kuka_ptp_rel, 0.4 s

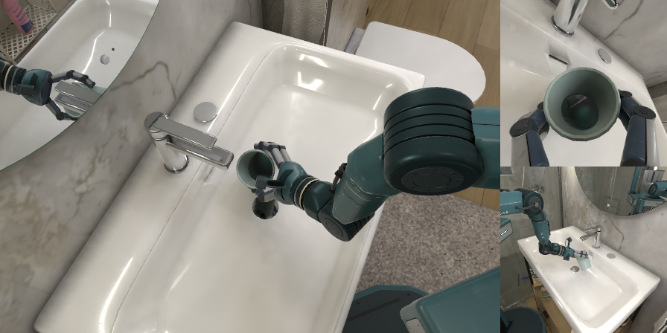R joints 38 -100 84 91 38 -59 43, 492 253 114, 81 38 -46, 59 -52 62, 66, tips 0 -42 122, 10 38 123, -10 39 123. Torso joints 815. Camera 147 346 798, 45 -10 -89, -34 -94 -7

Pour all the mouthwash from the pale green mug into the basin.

PTP_REL {A1 -2.72, A2 1.73, A3 2.54, A4 -0.30, A5 0.37, A6 -4.56, A7 -12.20}
GRIP(51.4)
